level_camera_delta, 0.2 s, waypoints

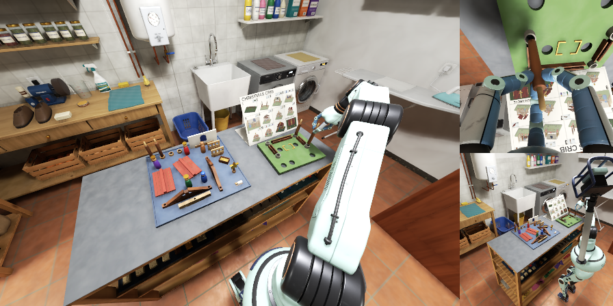R 471 519 667, -23 94 24, -96 -26 11, 13, tips 0 -13 146, 15 8 146, -12 6 146. Base. Camera 684, 0 73 69, 100 0 0

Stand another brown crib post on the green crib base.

R501504501501500500488t500509496i486492492m514493493 B500500500
